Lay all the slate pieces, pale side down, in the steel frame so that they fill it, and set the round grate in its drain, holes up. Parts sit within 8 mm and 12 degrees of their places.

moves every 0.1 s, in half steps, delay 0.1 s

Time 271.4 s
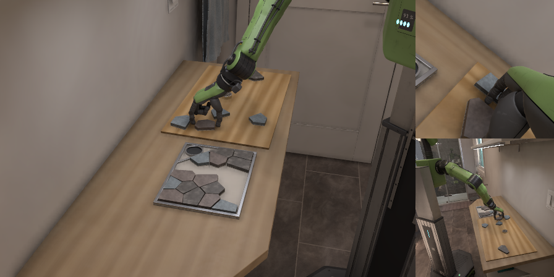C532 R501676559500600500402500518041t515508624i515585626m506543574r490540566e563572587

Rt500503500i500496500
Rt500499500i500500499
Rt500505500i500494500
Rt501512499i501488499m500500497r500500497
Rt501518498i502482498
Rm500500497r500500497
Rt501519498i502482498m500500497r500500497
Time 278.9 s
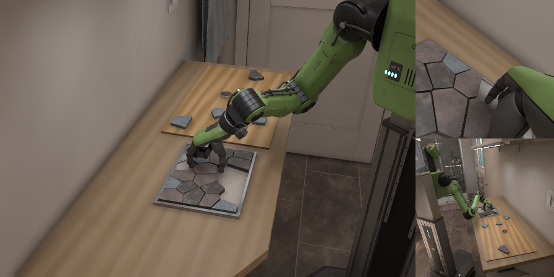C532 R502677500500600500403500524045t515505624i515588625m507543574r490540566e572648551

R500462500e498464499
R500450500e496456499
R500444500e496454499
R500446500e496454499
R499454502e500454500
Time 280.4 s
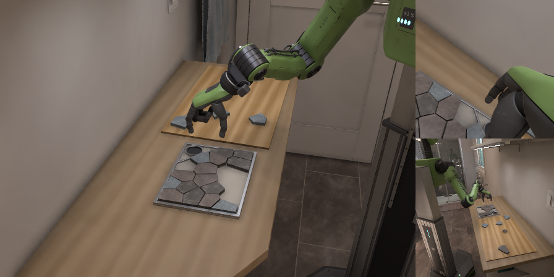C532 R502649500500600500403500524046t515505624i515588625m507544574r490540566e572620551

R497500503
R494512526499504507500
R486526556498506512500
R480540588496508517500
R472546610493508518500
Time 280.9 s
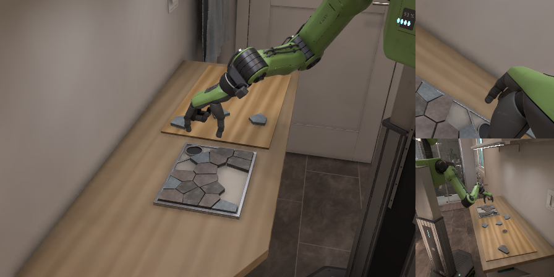C532 R499654510492600499404493527046t515505624i515588625m507544574r490540566e573611563

R468544620491506516500
R464538622488504511500
R463530621486504507500
R460524621486506501500
R460518624487506494500
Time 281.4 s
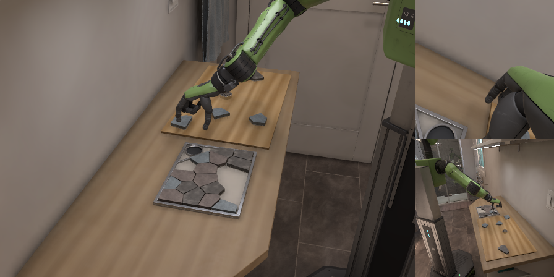C532 R491663538484598490406488532046t515505624i515588625m507544574r490540566e565584582

R463514621485506490500
R467506603488508487500
R474500580491508489500i500499500
R485496545495504493500
hold
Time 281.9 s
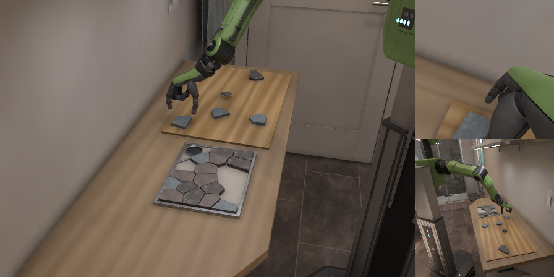C532 R482665564491598481408499538045t515505624i515588625m507544574r490540566e549560583

hold
hold
R501502498
R500512500e497510497
R500526500e496524499
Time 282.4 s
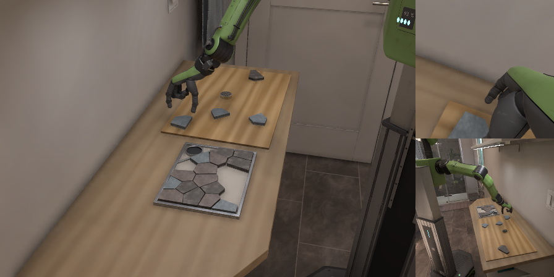C532 R482665565492598481408500538045t515505624i515587625m507544574r490540566e549559582

R498542499e502542501
R498548499e504550501
R498544499e494542498
R498530499e493528496
hold
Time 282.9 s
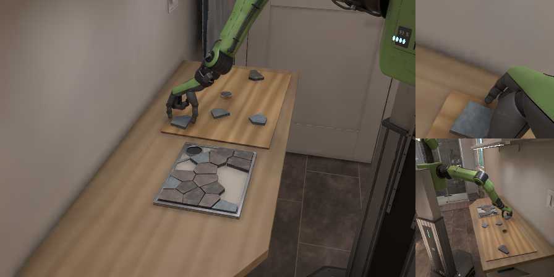C532 R482676565492598481408500538045t515505624i515587625m507544574r490540566e548569582

hold
R503498500
hold
hold
Rt500504500i500495500
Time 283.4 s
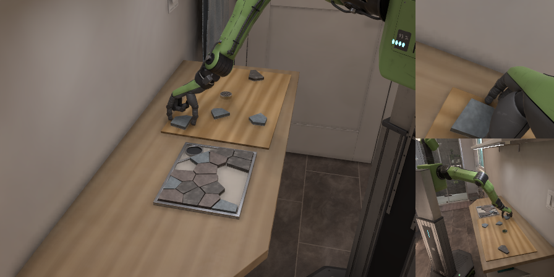C532 R482676565492598481408500538045t515505624i515587625m507544574r490540566e548570582

hold
Rt500504500i500495500
Rt500504500i500495500
Rt500504500i500495500
Ri500495500
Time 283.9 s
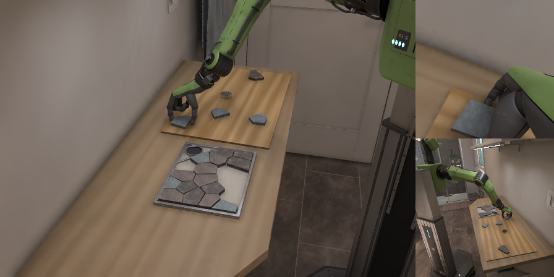C532 R482676565492598481408500538037t515510624i515581625m507544574r490540566e548570582

Rt500503500i500495500
Rt500501500i500498500
Rt501508499i501492499m500500499r500500499
Rt501515499i502486498m500500497r500500497
Rt501518498i502483497
Rt501519498i502482497m500500497r500500497
Ri502481496m500500497r500500497
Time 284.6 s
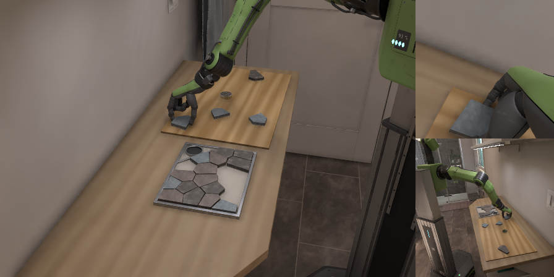C532 R482676565492598481408500538032t515514625i515577625m507544571r490540563e548570582

Rt501518497m500500497
Rm500500497r500500497
R500496500
R500486500m500500497r500501497e498486499
R500470500e498470499
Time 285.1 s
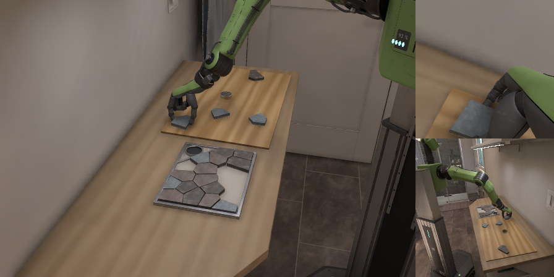C532 R482676565492598481408500538032t515513624i515577625m507544567r490540559e548570582

R501458498e497458497
R501454498i501482497m500501497r500501498e498456499
R501466498e500466500
Re500486500
R500498500
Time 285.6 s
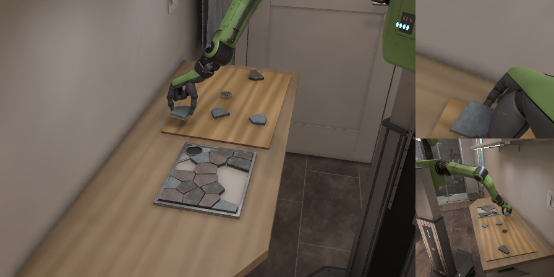C532 R482667565492598481408500538032t515514624i514577625m507545563r490542556e548561582

hold
hold
hold
B500500502
B500500512
B500500531
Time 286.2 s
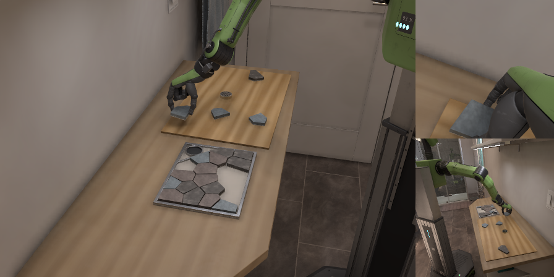C532 R482667564492598481408500538032t515514624i514577625m507545563r490542556e548561582

R500498497 B500500549
B500500557
R500496494 B500500554
B500500542
R502498501 B500500523
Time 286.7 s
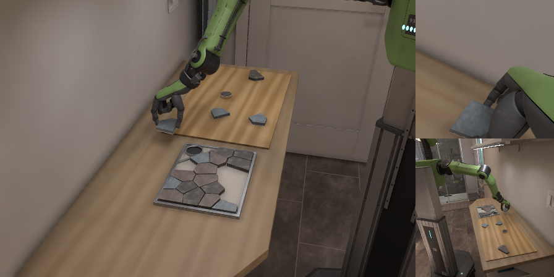C532 R471667539495598480403500523032t515514624i514577625m507545563r490542556e534561568

R502500504
R500502506
hold
hold
hold
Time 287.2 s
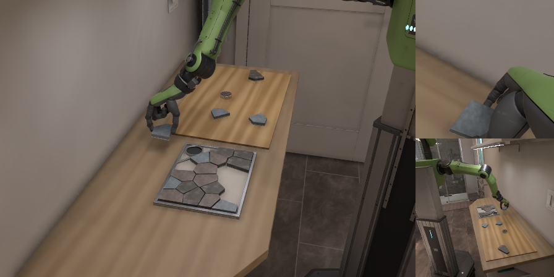C532 R469667534496598479402500519032t515514624i514577625m507545563r490542556e531561564

R512500476503484497500t500518497r500501499
R523500454502468494500
R536498430504452493500
R545494420504442493500
R553492416504436493500
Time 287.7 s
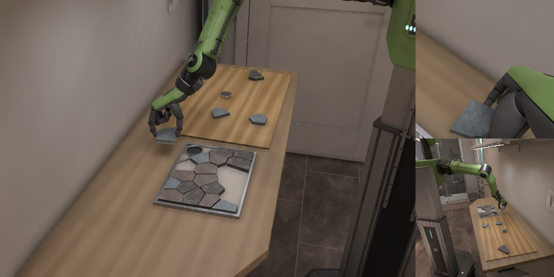C532 R474667526503598481400503499032t514514624i514577625m507545563r490543555e530560563

R559492419502434494500
R564490425500436494500
R565488430500436494500
R568484432498436496500
R571482435496434499500
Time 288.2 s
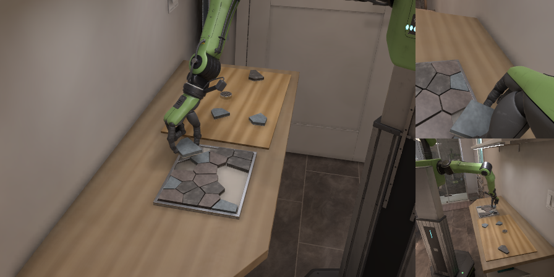C532 R490665506517598489417508445032t514514624i514577625m507545563r490543555e526556560

R573478439494436500500
R573476442494436500500
R575472446493436499500
R571472450492438501500
R563472459492446501500
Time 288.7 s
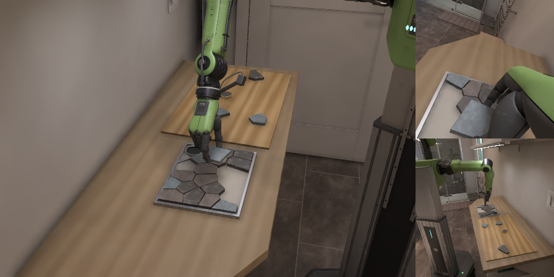C532 R509659491521598496461505408032t514514624i514577625m507545563r490543555e520551553

R552478470493458502500
R530488483494476500500
hold
R500498500
hold
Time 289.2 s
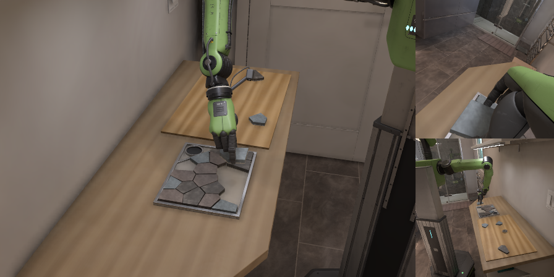C532 R520655484521598498491500400032t514514624i514577625m507545563r490543555e517548548

hold
hold
R500504500
R500516500e498514496
R500532500e498530496
R500546497e498542499
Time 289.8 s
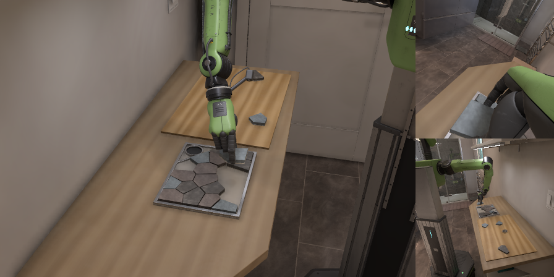C532 R519656485521598498491500400032t514514624i514577625m507545563r490543555e517549549

R500556497e502548501
R500558497e502548501
R500556497e500546500
R500554494e498546499
R500552494e498544499
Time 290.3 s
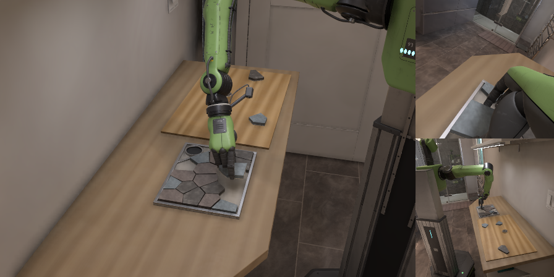C532 R519670485520598498490500400032t514514624i514577625m507545563r490543555e517564549

R500542494e497542495
R500526494e497528495
hold
hold
hold
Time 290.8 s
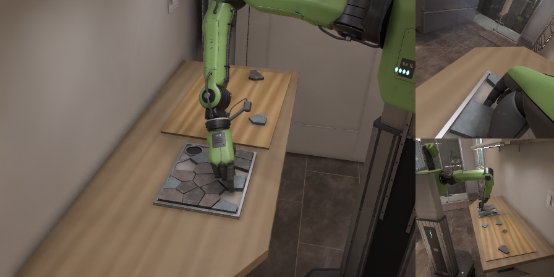C532 R519677484521598498491500400032t514514624i514577625m507545563r490543555e517570548

hold
hold
R500500497502502501500
R501498496502502504500
R501498496
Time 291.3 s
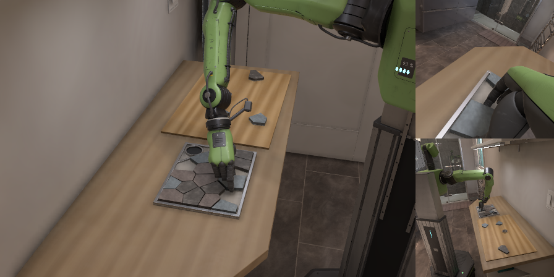C532 R519677484520598498490500401032t514514624i514577625m507545563r490543555e517570548

Rt500514499i502486498
Rt500505500i501495500
Rt500499500i500501500
Rt500498500i499502500
Rt500497500i499503500
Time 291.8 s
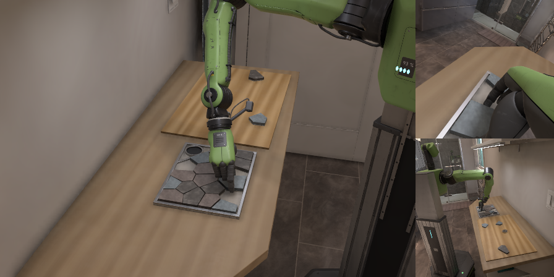C532 R519677484519598498490500401035t514512624i514579626m507545563r490543555e517570548

Rt500496500i500504500
Rt501496500i501505500m500499505r500498505
Rt501498500m500498507r500497506
Rt501500500m500498508r500497507
Rm500500506r500499506
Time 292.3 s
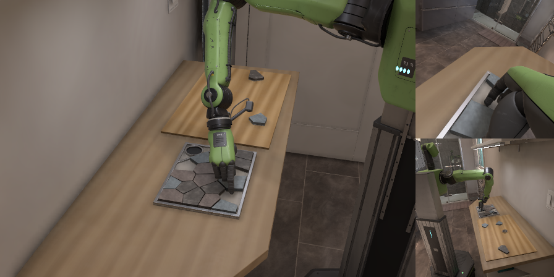C532 R519677484519598498490500401041t515508625i515584625m507543568r490541560e517570548

Rm500501504r500500505
Rm500501503
hold
hold
R500490500e500492500
R500474500e500476500
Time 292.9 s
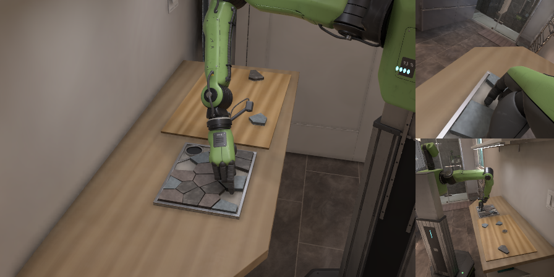C532 R519677484519598498490500401041t515508624i515584625m507544574r490540566e517570548

R500460500e500460500
R500456500e502456501
R500462500e502462501
R500478500e502478501
hold
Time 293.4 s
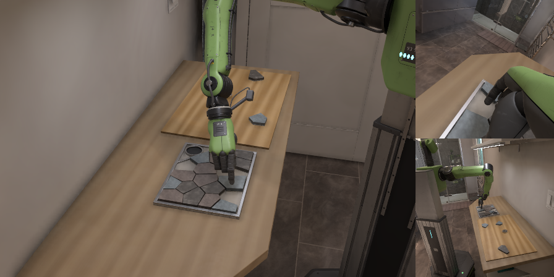C532 R519668484519598498490500401041t515508624i515584625m507544574r490540566e517561548

hold
hold
hold
hold
B500500497
B500500488
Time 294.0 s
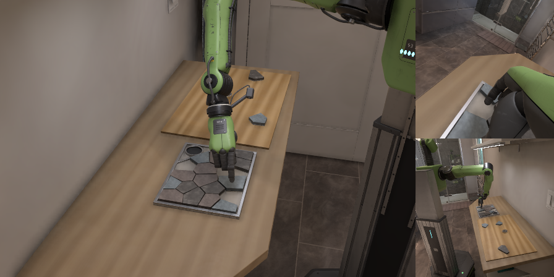C532 R519667484519598498490500401041t515508624i515584625m507544574r490540566e517560548

B500500476
R502500501 B500500464
B500500454
B500500444
R502500501500502500500 B500500436
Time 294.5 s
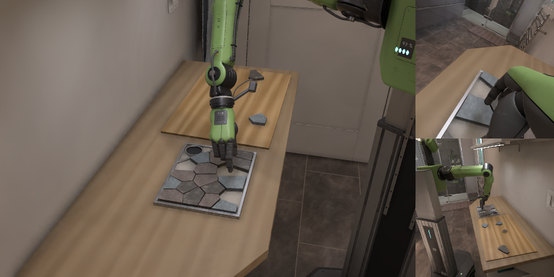C532 R520667497519598496479500402041t515508624i515584625m507544574r490540566e523560559

B500500430
B500500424
B500500420
B500500417
B500500418
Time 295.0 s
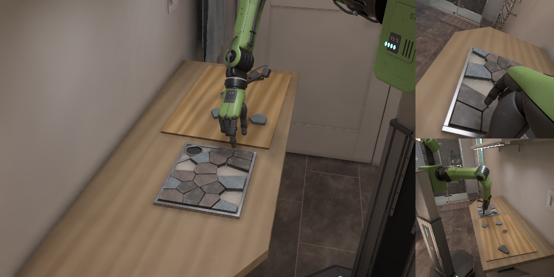C532 R527668526517598491453500412041t515508624i515584625m507544574r490540566e546560584

R500500500 B500500418
B500500420
B500500425
B500500431
B500500438
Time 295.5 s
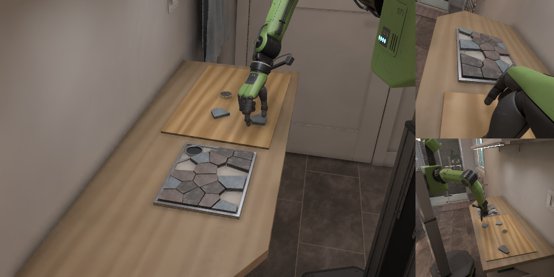C532 R542668554514598487430500429041t515508624i515584625m507544574r490540566e578560604

B500500447
B500500456
R498498499 B500500467
B500500479
B500500490
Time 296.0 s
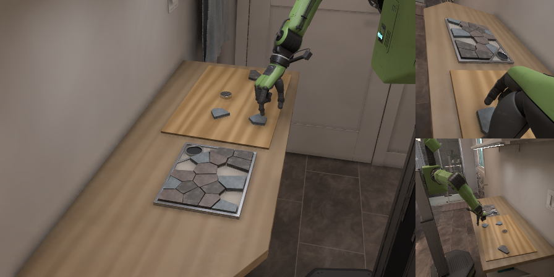C532 R555668568511598484419500441041t515508624i515584625m507544574r490540566e600560612

R498498499
hold
hold
hold
R490496497507506504500t500498500i500503500
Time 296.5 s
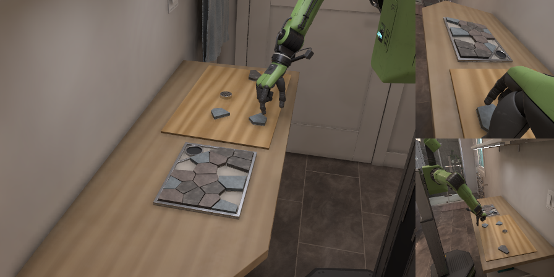C532 R555667568511598484419500442041t515508624i515584625m507544574r490540566e602560613

R477492493516514509500
R468482491524520512500
R468474491528524516500
R470464495530526517500
R476458501530526517500
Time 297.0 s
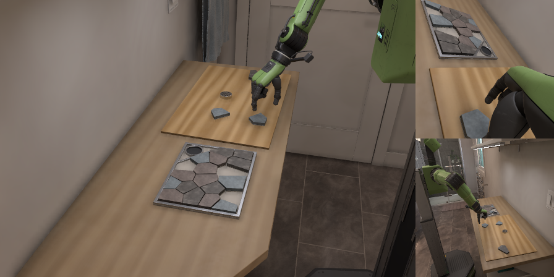C532 R549663567501600501411501455044t515507625i515587625m507544574r490540566e603560613

R483458504527522515500
R488464505521518513500
R493478505512510508500
hold
hold
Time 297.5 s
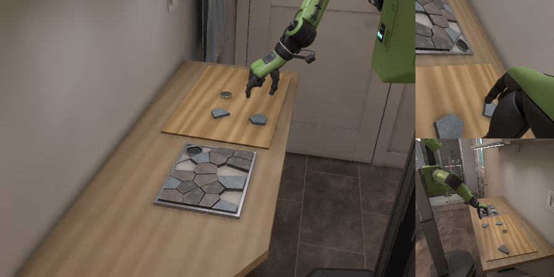C532 R545655569492598519405498469044t515507624i515587625m507544574r490540566e605560613

hold
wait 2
R501508498e497508500
R500524500e497522500
R500542500e500540500
R500554500e504550501
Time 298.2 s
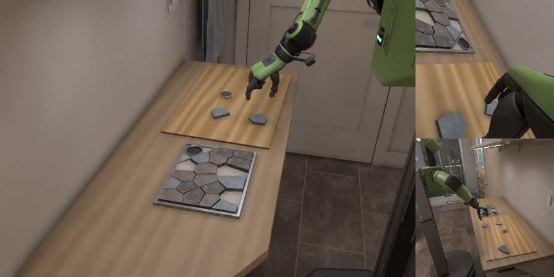C532 R545658569492598519405498469044t515507624i515587625m507544574r490540566e606562613

R500558497e507554501
R500554497e506550500
R498550496e500546500
R497548497e497544500
R497542497e491538498
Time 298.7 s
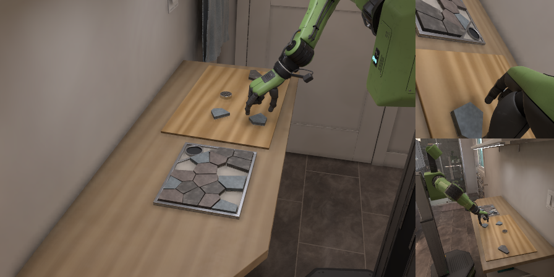C532 R545672569492598518405498469044t515507624i515587625m507544574r490540566e607576613

R497528497e488526498
hold
hold
hold
hold
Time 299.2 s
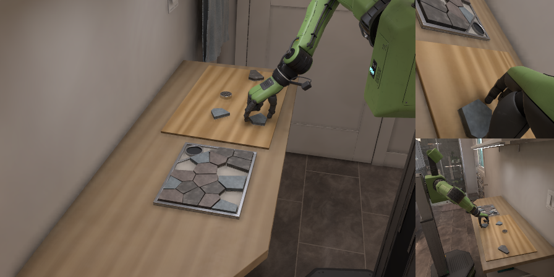C532 R545676569492598519405498469044t515507624i515587625m507544574r490540566e605581613

hold
Rt500504500i500496500
hold
Rt500504500i500496500
Rt500504500i500495500
Ri500495500
Rt500503500i500495500
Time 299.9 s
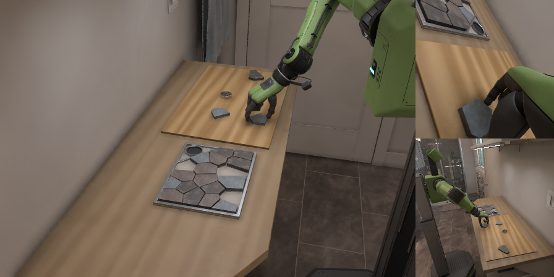C532 R545676569492598519405498469037t515511625i515582625m507544574r490540566e605581613

Rt500503500i500495500
Rt500499500i500499500
Rt501505499i501494499m500500499r500500499
Rt501513498i501488498m500500497r500500497
Rt501518497i502483497
Rt501517498m500500497r500500497
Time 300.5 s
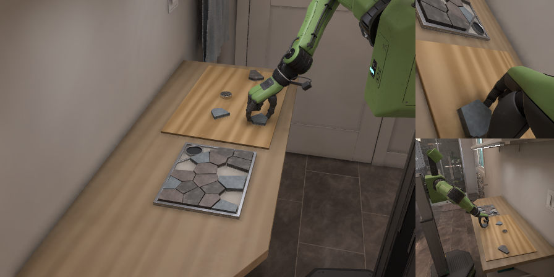C532 R545676569492598519405498469032t515514624i515577625m507544572r490540564e605581613

Rt501519498i502482497m500500497r500500497
Rm500500497
Rm500500497r500500497
Rm500500497r500501497
hold
R501494498503500500500m500500497r500501498
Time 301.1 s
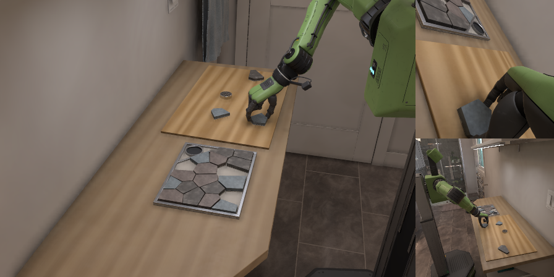C532 R545676569492598519405498469031t515515625i515577625m507544567r490540559e605581613

R501484498510502503500
R500470497516502506500m500500497r500501498
R501460496520502507500
R491458492518496507500
R472470487509480505500m500501499r500501499
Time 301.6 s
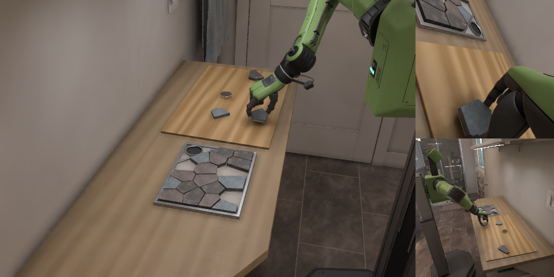C532 R545671569489595529405498470031t515515625i515577625m507544563r490542556e604580613

R452480483505462504500
R438482484502448501500
R437484488502440501500
R446490496501438498500
R458496506501440496500
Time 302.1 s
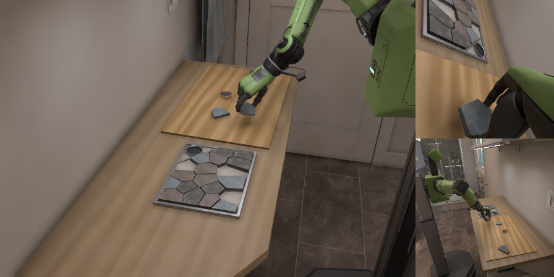C532 R532665565476593528420498439032t515515625i515577625m507545562r490543555e595570610

R470498517500442494500
R479500522499444492500
R488498527499444492500
R495496530499442492500
R500490534499440492500
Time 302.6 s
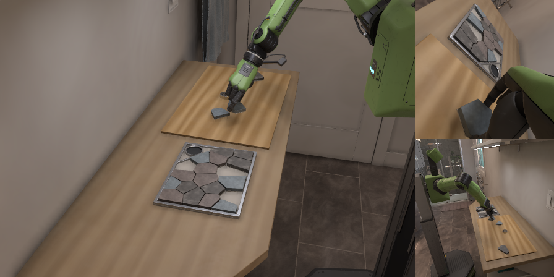C532 R524664569470594514461501408032t515515625i515577625m507545562r490543555e588562606

R504488538502438491500
R506486539502436491500
R507486541501434490500
R506486542499436489500
R505486541498442487500
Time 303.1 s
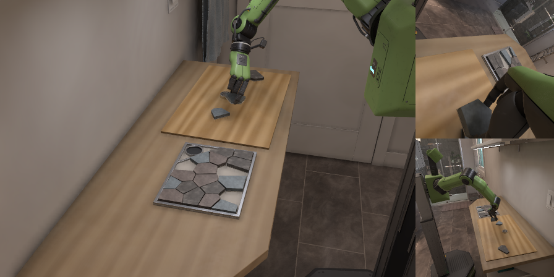C532 R525662579473596498517503402032t515515625i515577625m507545562r490543555e576558600

R504488532496450489500
R502490520497464492500
hold
R500498503
R500500500500500500500
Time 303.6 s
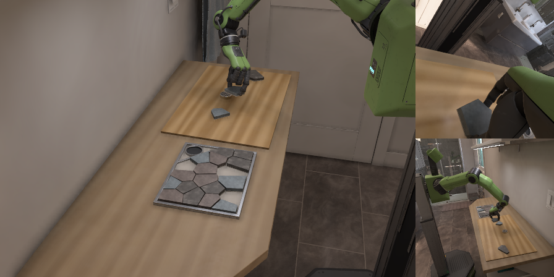C532 R526659585483598488552498415032t515515625i515577625m507545562r490543555e565560593

R500500500
hold
hold
hold
B500500505
Rt500518497 B500500517
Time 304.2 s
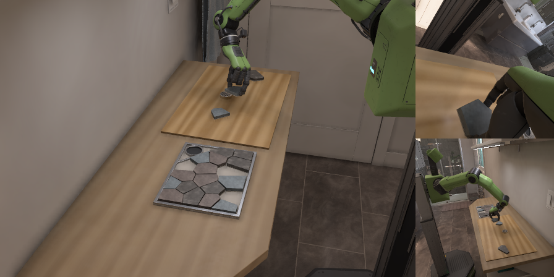C532 R526659586483598488552498415032t515515625i515577625m507545562r490543555e564560593

B500500532
B500500545
R497498495 B500500556
B500500565
B500500572
